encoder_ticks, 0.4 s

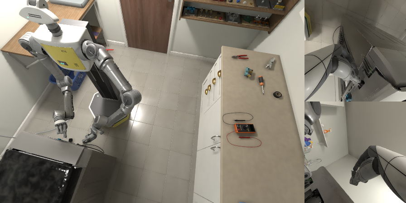R joints 7 -6 -27 85 -39 25 15, 616 95 121, 85 50 -18, -7 43 90, 0, tips 18 41 123, 19 59 124, 7 47 75, -11 44 66. L joints 51 59 -100 98 -44 -20 -59, 620 170 -13, 78 -63 0, 1 0 100, 0, tips 18 -42 122, 19 -60 123, 7 -47 75, -11 -44 67. Torso joints 821. Base. Camera 708 713 1090, -44 -7 -90, -17 99 1
2130,1982,1740,3018,1606,2336,2217,0,18,41,123,19,59,124,7,47,75,-11,44,66,2623,2721,908,3160,1548,1818,1374,0,18,-42,122,19,-60,123,7,-47,75,-11,-44,67,821,0,0,2048

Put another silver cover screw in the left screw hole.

2129,1981,1740,3016,1606,2338,2216,0,19,44,122,20,57,123,7,47,76,-11,44,66,2527,2708,1039,3104,1376,1866,1419,0,18,-44,122,19,-58,122,7,-47,75,-11,-44,67,822,0,0,2048
